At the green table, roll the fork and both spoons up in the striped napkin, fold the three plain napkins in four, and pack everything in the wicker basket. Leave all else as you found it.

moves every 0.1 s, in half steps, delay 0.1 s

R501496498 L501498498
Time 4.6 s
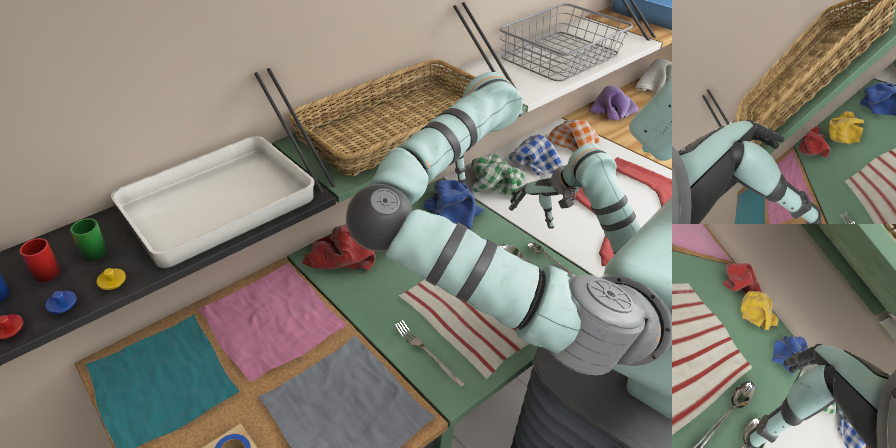C542 R602726507500600500431500573081t513490603i518589604m503590605e659734460 L540664470500600500569500428081t513510603i518411604m503410605e508633397

Lm500501500
R501498498 Li498500500m500516499
Li496500500m500537488
L502496497i496500500m501547468
Li497500500m502536463
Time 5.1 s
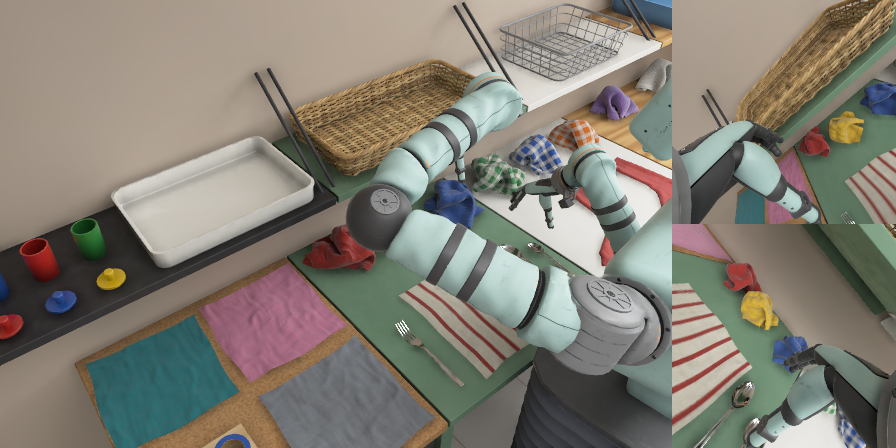C542 R602727507500600500431500573081t513490603i518589604m503590605e659734460 L540665470500600500569500428073t513510603i515411604m503438599e508633397

Lm501516473
hold
Lm500501494
Lm500500496
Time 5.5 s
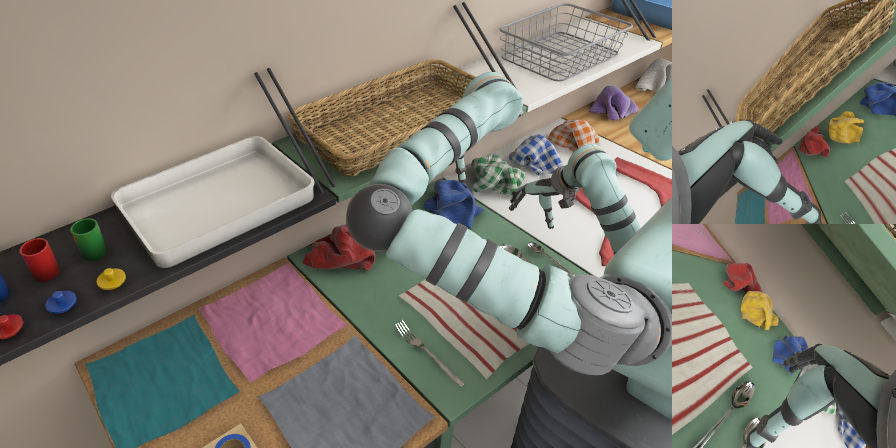C542 R602727507500600500431500573081t513490603i518589604m503590605e659734460 L540664470500600500569500428061t513510603i513411604m505463566e508633397

Rm500499500
Ri498500500m500484499
Ri496500500m500463488
Ri496500500m501453468
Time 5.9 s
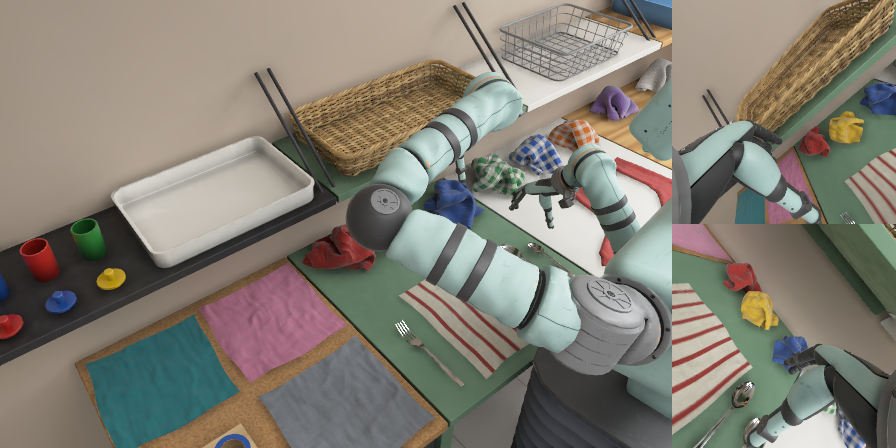C542 R602727507500600500431500573078t513490603i516589604m503572603e659734460 L540664470500600500569500428061t513511603i513411604m505463563e508633397

Ri497500500m502464463
Rm501484473
Rm501496488
Rm500499494
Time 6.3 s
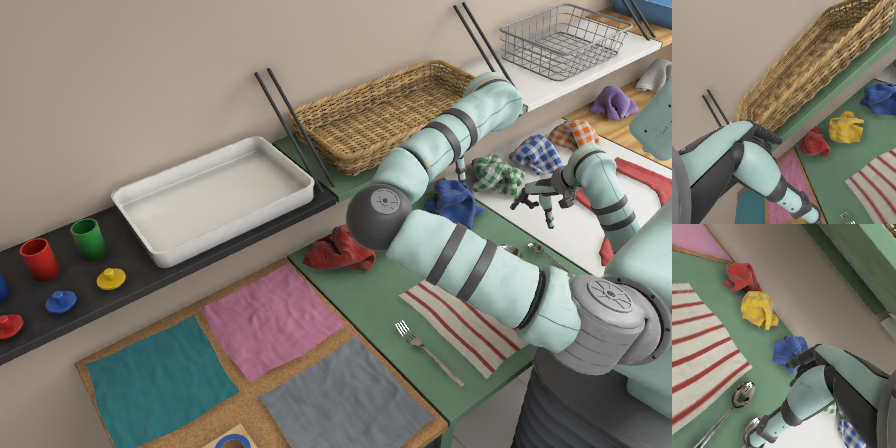C542 R602727507500600500431500573061t513490603i513589604m505537568e659734460 L540664470500600500569500428061t513511603i513411604m505463563e508633397

Rm500500496
R501496498500498500500t500506501i500495501m500500497 L501500496500502500500t500494501i500505501
R501498498500496500500t500509500i500490498e514498514 L500502493500506500500t500491500i500510498
R501498498500490500500t500512495i500487493e530494527 L498510489500512500500t500488495i500512494
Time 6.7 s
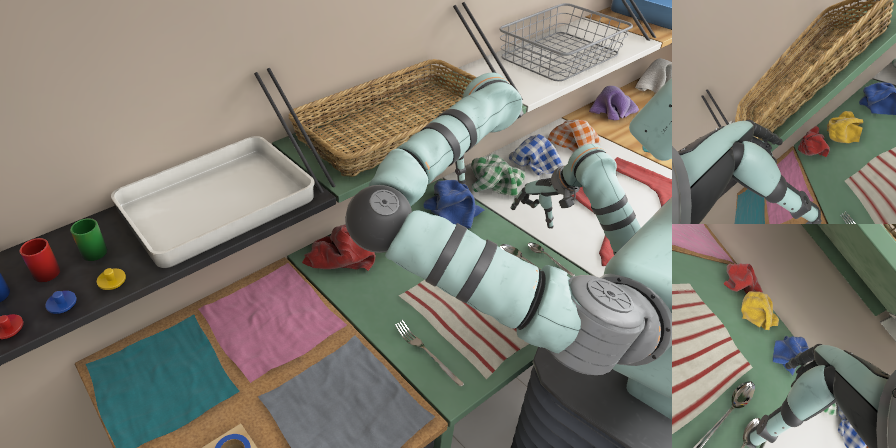C542 R602727508500600500430500572053t513495604i513583605m505537563e661734461 L540665470500600500567500426053t513505604i513417605m505463563e508634396

R502500497500484500500t500513488i500487486e533494526 L495520482500518500500t500487488i500513487
R504502498500480500500t500511487i500489489 L495526475500524500500t500489488i500511489
R502502497500476500500t500511491i500490494 L494534472500530500500t500489491i500510493
R503504495500476500500t501511496i501491499 L494538472500532500500t501489496i501509498
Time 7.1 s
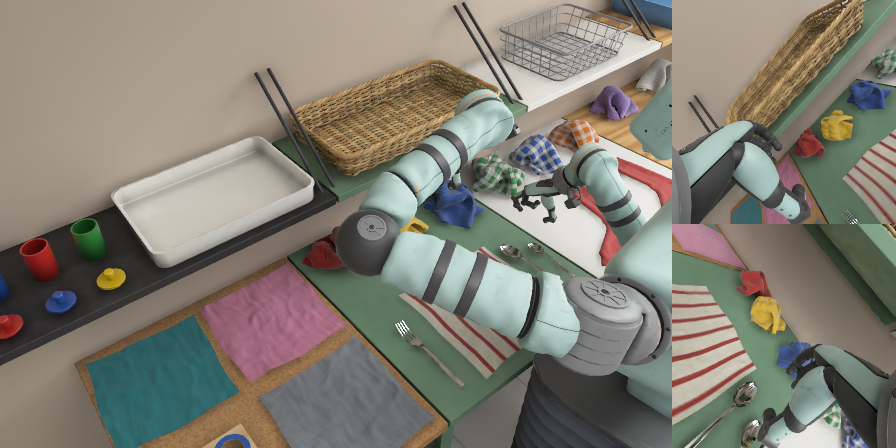C542 R603727507501600500422500562031t513508593i513568592m505537563e666733465 L539670466500600500556500417032t513492593i513432593m505463563e504641392

R505506496502474501500t500504499i500497499m500500499 L494540470500532500500t500494499i501505498m500500499
R504506498501474503500t501512497i502489496m500500497 L495540471500532500500t500497499i500502500
R504506498499474502500t500502500i500499500m500499500 L496542473500532500500t500498499i500501500
R503508495500474500500i500500501m500500501 L495544475500530500500e493566460
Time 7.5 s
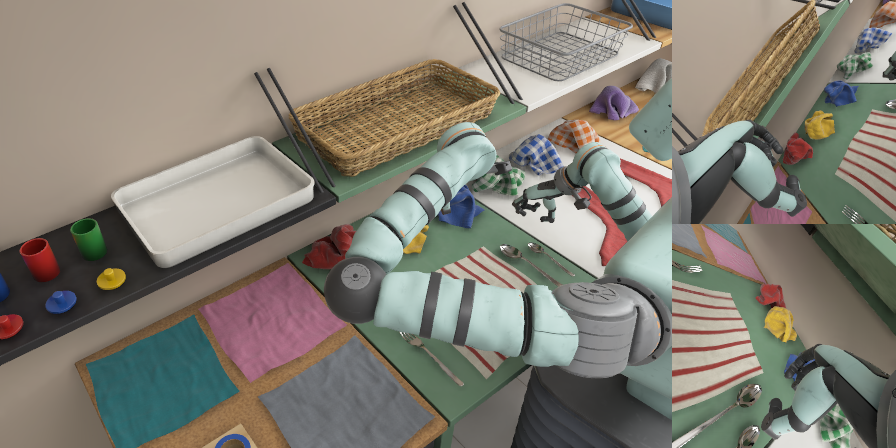C542 R603730507500600500410500543014t514520590i514557590m505537561e672732468 L537681459500600500530500405020t513483591i514438591m505463562e499657381

R503508495500476500500t500497500i500500501 L495544475500530500500e496566459
R504508498500476500500t500499500i500501500 L498546474500532500500t501492498i502511497m500500499
R504510498500474500500i500501500 L498548474500532500500t500500501i500501500m500500501
R504510498500474500500 L497548476498532499500t500501501
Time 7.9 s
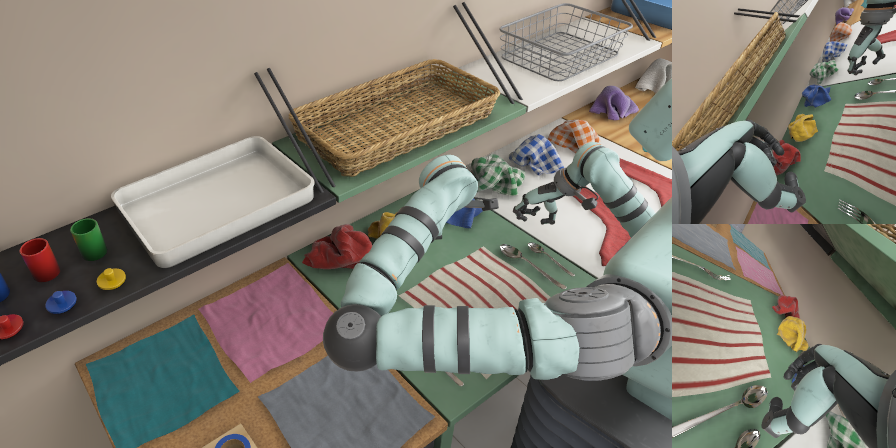C542 R604732506500600500403500525018t514518590i514560591m505537562e675731469 L536692454500600501507501400012t514479590i515444590m505463562e499670371

R503510495500474500500e503498502 L498550477500532500500
R503512495500474500500 L500550478500532500500
R502512497500474500500 L498552477500532500500
R504512498500472500500 L499554480500530500500
